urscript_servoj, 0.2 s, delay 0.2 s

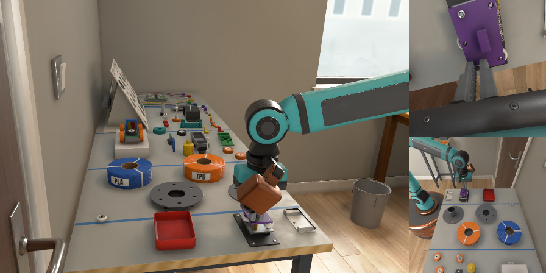R joints 9 -3 109 0 74 -103, 611 -83 63, 0 0 -100, -100 -7 0, 7. Base. Camera 818 615 494, -11 -94 -32, -99 10 4
servoj([0.1505, -0.0519, 1.9021, 0.0021, 1.2888, -1.7944])
rq_move(238)
set_base([0.000, 0.000, 0.0000])

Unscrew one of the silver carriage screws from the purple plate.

servoj([0.1490, -0.0516, 1.8994, 0.0013, 1.2920, -2.6541])
rq_move(255)
set_base([0.000, 0.000, -0.0001])
